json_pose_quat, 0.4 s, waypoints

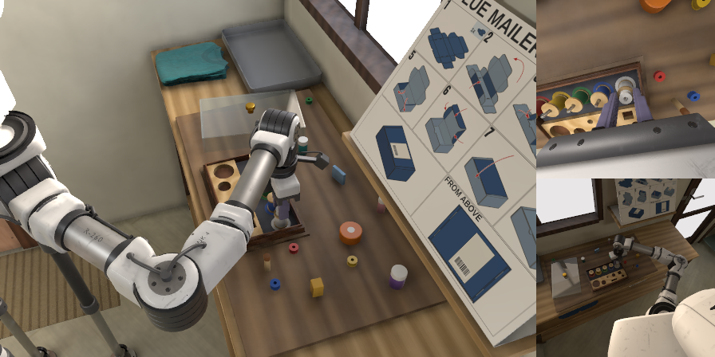R 691 124 74, 0 0 -100, 32 -95 0, 26. Base. Camera 700 -580 877, -3 70 -71, 100 2 -3
{"arm": {"position": [0.691, 0.124, 0.074], "rotation": [0.000, 0.987, 0.162, 0.002], "gripper": 0.026}, "base": [0.000, 0.000, 0.000]}

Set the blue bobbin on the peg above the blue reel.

{"arm": {"position": [0.690, 0.122, 0.090], "rotation": [0.000, 0.987, 0.158, 0.002]}}
